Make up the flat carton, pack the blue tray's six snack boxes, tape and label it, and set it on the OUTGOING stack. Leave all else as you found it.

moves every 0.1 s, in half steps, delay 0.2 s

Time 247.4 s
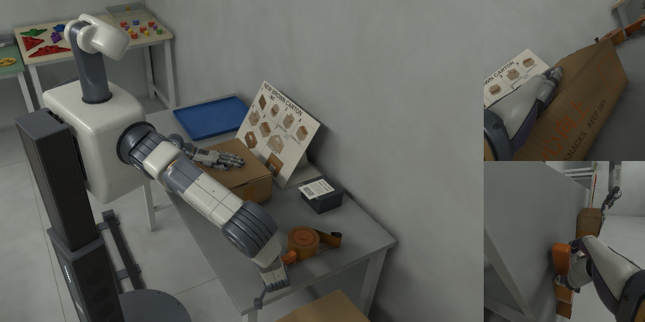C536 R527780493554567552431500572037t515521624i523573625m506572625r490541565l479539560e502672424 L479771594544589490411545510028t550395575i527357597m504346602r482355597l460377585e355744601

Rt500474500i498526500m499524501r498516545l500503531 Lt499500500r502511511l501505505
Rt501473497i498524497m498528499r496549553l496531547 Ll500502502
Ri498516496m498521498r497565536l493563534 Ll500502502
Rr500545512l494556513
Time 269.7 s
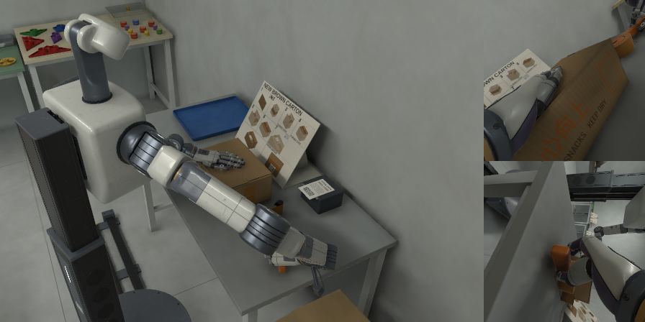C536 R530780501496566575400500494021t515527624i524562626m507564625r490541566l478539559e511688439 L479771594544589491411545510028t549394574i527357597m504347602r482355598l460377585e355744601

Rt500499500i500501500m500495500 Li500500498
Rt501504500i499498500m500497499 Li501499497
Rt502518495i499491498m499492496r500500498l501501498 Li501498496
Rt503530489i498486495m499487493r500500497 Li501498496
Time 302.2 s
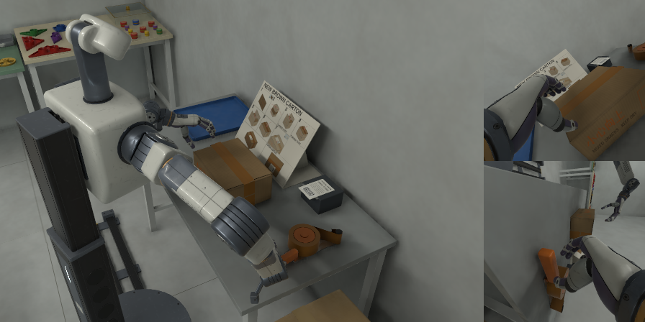C536 R525767491554566551431500573050t514514624i524579625m507579625r490540566l479539560e494662417 L464735609557582504420557480069t515495625i521412626m504409625r488409622l472406607e344744594

R542446538481510464500 L528440496543484435500t500489500i500511500m500512500r500511500l500514501
R553456547483512468500 L509432495552496440500t500491500i500512500m500512500r500512500l500512500
R561466554486514474500 L489432496559510451500t500491500i500506500m500512500r500512500l500510500
R563470557487514480500 L473438498563522462500t500492500i500506500m500506500r500506499
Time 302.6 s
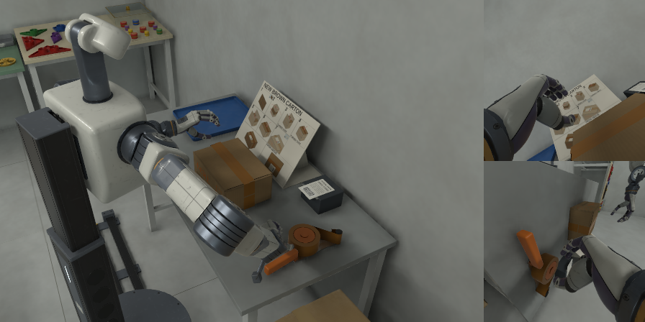C536 R533755497570559540438522575050t514514624i524579625m507579625r490540566l479539560e488659413 L472722609585544529456589494041t515482625i521427626m504425626r488423622l472422610e344748576

R565472559489516483500 L462448502567532474500t500497500m500504500r500505499l500504500
R565474555492516489500 L456460502567538486500r500502500l500504500
R569472555495518493500 L456472501566544496500t500495499i500504499m500503499
R568472553493520497500 L458482500563548503500t500498500i500500499m499500500
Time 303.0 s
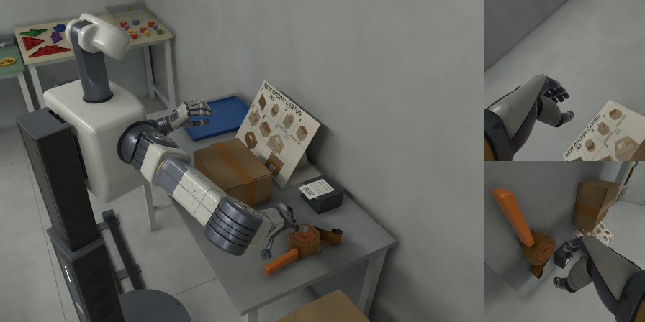C536 R547749508580553528450535579050t514514624i524579625m507579625r490540566l479539560e495663418 L465710609596513524478588542028t515476625i521432626m504432626r488432621l472428609e333736603

R570468552494524503500 L464494501562548509500
R570466552495528509500 L470502500563548513500t500501500i500498500m500499500
R570462550498534516500 L480512499563548519500
R567460545500536524500 L488520500562546521500
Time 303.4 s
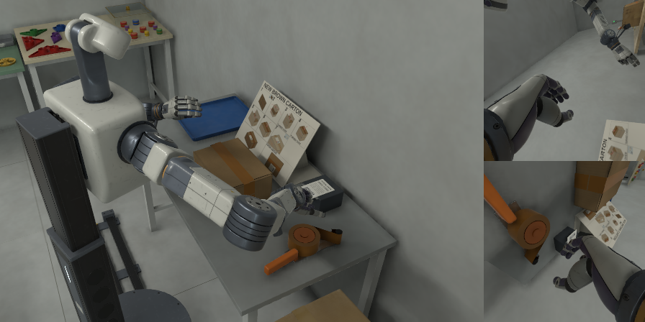C536 R561743518583555512463537585050t514514624i524579625m507579625r490540566l479539560e504669426 L457708607599512496496560580026t515473625i521433625m504433625r488432622l472430610e329709631

R558462536499536533500 L500528500564542523500
R544464526500536538500 L512534500564540523500
R533464517502534542500 L526538498568536522500
R522466511504532544500e526500541 L540542494570534522500
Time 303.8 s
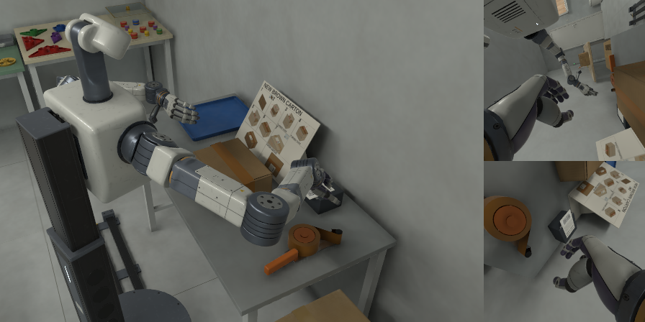C536 R573736525569572491478532592050t514514624i524579625m507579625r490540566l479539560e512674436 L457714606592533477518520596026t515474624i521432625m504433625r488432622l472430610e338696642

R510470502506526544500e519496530 L553542492570528520500
R497472494509522547500e513494520 L567544490573522517500
R482478485511516549500 L581542488575516513500
R467476479515512548500 L595540486578510511500
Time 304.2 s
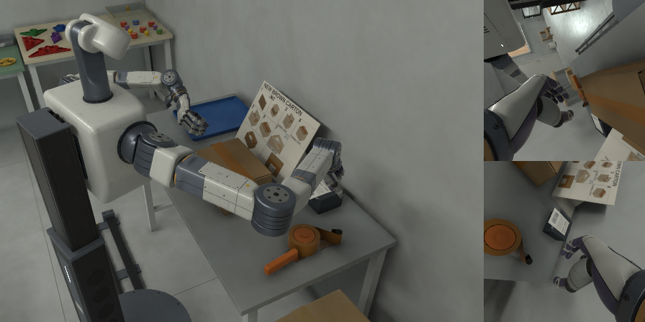C536 R573729525536592485489521597050t514514624i524579625m507579625r490540566l479539560e516674443 L469725605580558483539470587026t515474624i521432625m504433625r488432622l472430610e360691649

R451480469519504546500 L609536484580504504500
R435484459520494539500 L617532483579498498500
R426486452523486531500 L624524478578492493500
R426490450521482521500 L626514477575486487500
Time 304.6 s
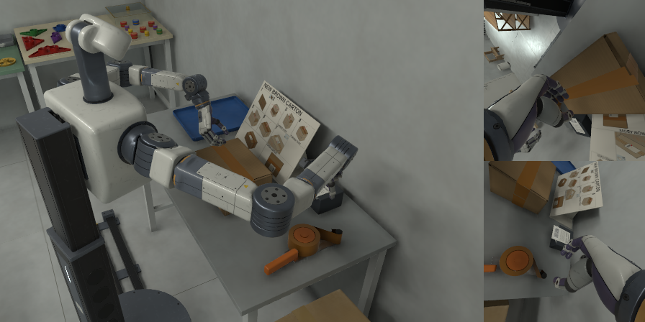C536 R563726520509599495486506599050t514514624i524579625m507579625r490540566l479539560e513672437 L488732603578561511543434562026t515474624i521432625m504433625r488432622l472430610e391684647

R427492446520478513500 L629506473574482479500
R429496444520476509500 L629500473569478476500
R445498456515482506500 L597498475551482478500
R472502478508490503500 L546498485527490488500
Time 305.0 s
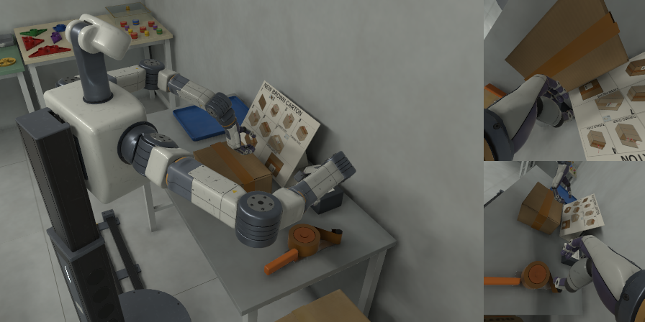C536 R548724510498599510472490595050t514514624i524579625m507579625r490540566l479539560e504667426 L515733600581536547527407524026t515474624i521432625m504433625r488432622l472430610e422681630

R491502495 L508502497
hold
hold
hold
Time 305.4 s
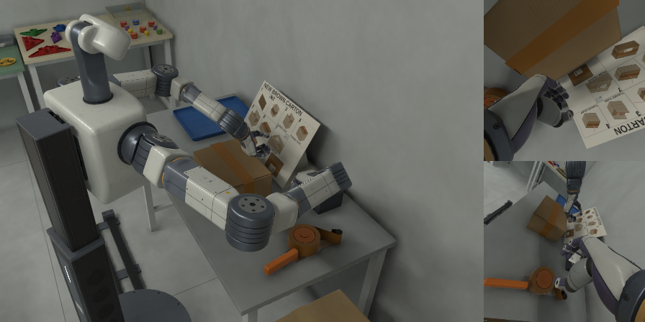C536 R544724508496599514468486594050t514514624i524579625m507579625r490540566l479539560e501665423 L520732599580525554521403514026t515474624i521432625m504433625r488432622l472430610e429681623

hold
R502502498 L501500496
R502502498
hold
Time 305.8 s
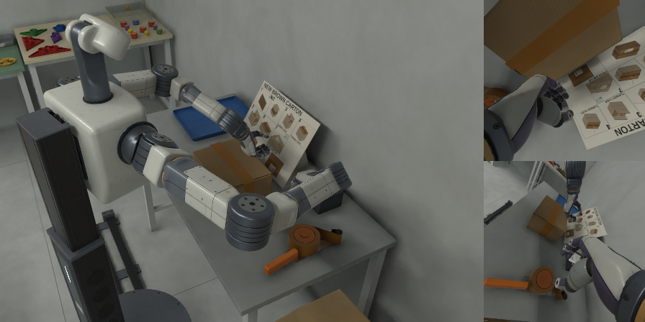C536 R545724507496599514468486594050t514514624i524579625m507579625r490540566l479539560e501665423 L521732598580526554522403514026t515474624i521432625m504433625r488432622l472430610e429681623

hold
L500500498
hold
B500500499
B499496490
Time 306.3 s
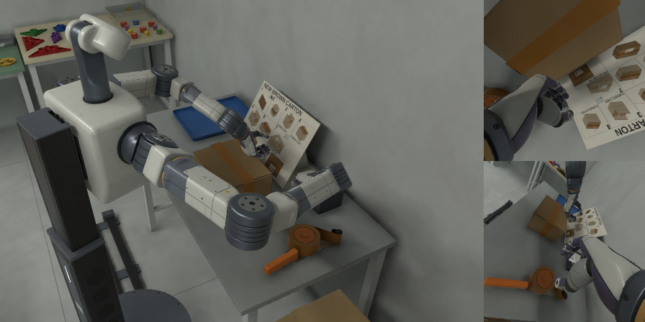C536 R545724507496599514468486594050t514514624i524579625m507579625r490540566l479539560e501665423 L521732598580526554522403514026t515474624i521432625m504433625r488432622l472430610e429681623

B497489474
B495481457
B494476446
B495477448
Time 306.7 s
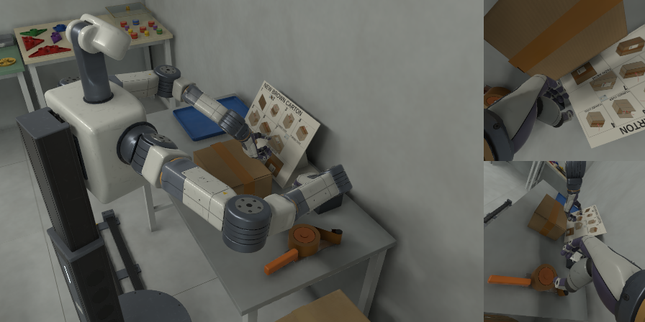C536 R545724498497599513473486595050t514514624i524579625m507579625r490540566l479539560e497665412 L525732590583526550522403513026t515474624i521432625m504433625r488432622l472430610e438681616

B497482459
B499490477
hold
hold
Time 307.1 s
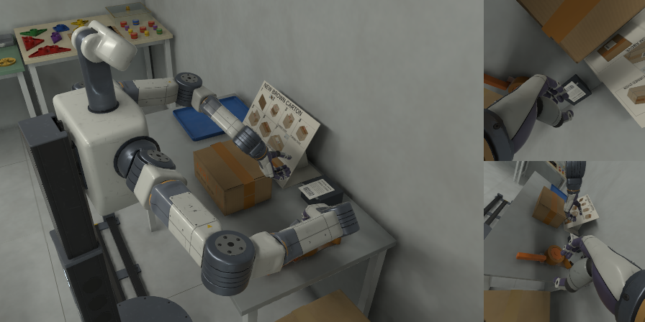C536 R547725467499599515486485598050t514514624i524579625m507579625r490540566l479539560e488665393 L540732561589526538524403509026t515474624i521432625m504433625r488432622l472430610e454681603

hold
hold
hold
hold
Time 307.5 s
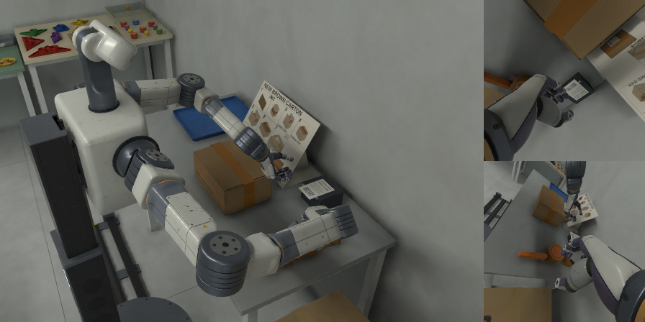C536 R546724469499599514486486598050t514514624i524579625m507579625r490540566l479539560e488665394 L539732562589526538524403510026t515474624i521432625m504433625r488432622l472430610e454681604

hold
hold
hold
hold
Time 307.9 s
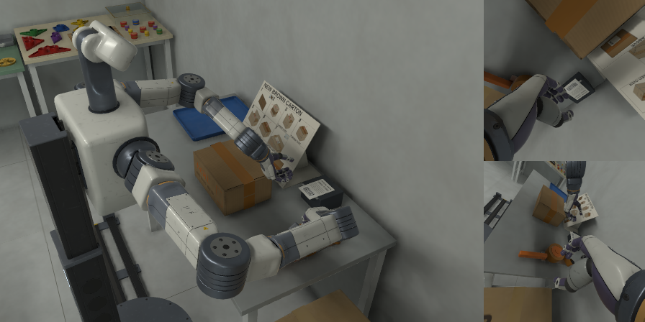C536 R546724468499599514486486598050t514514624i524579625m507579625r490540566l479539560e488665394 L539732562589526538524403510026t515474624i521432625m504433625r488432622l472430610e454681603

Rt502501500i500502500
Rt520508501i501515499m500507502r500500502
Rt545532492i502535493m499523503r499503524l501498507
Rt552554475i502552480m499554492r495536552l495514535
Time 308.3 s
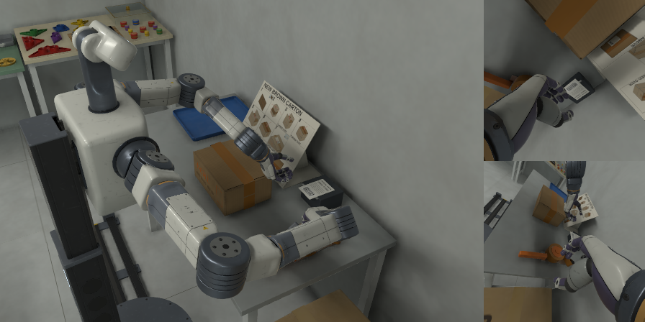C536 R546724468499599514486486598051t516514624i524581625m507579625r490540566l479539560e488665394 L539732562589526538524403510026t515474624i521432625m504433625r488432622l472430610e454681603

Rt532568459i501543478m498557482r493589539l486552542
Rt496563456m498542479r494595509l479579518
Rt483539473i500509492m499522483r497567480l483566493
Rt487515490i501506493m499511490l493535482
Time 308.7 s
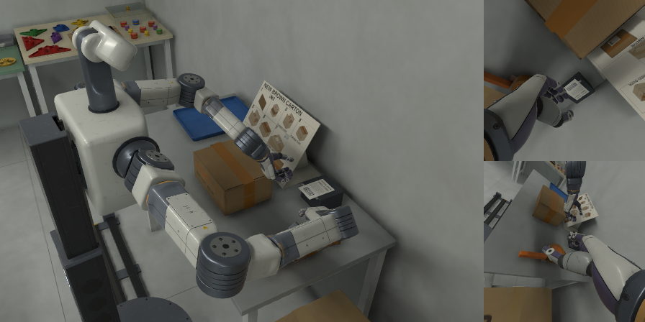C536 R546724468499599514486486598045t575576593i526635606m505638616r484600621l469569604e488665394 L539732562589526538524403510026t515474624i521432625m504433625r488432622l472430610e454681603

Rt493504499r500509492l501511491
Rt497502499i501503496m500502498r500503496l502505495 L502512498
L505548493500496500500
L506584489500494500500
